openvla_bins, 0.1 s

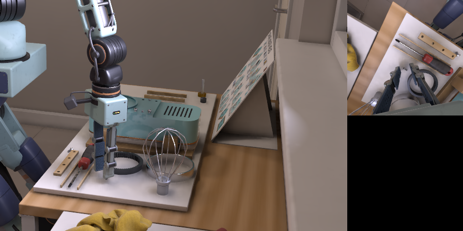R -166 119 1332, -7 93 36, -60 -33 73, 32. Base. Camera 1366, 6 -93 -35

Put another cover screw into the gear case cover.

128 130 129 128 132 130 33 128 128 128
